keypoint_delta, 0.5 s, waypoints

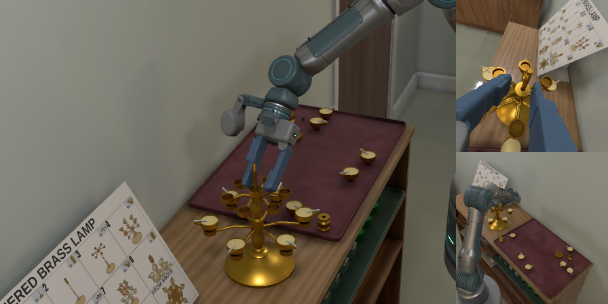R -9 893 1364, -40 71 -58, -84 -2 55, 38. Base. Camera 1961, -3 51 86, 100 6 0

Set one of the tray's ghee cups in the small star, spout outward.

R544485579561522513523521499 B500500500
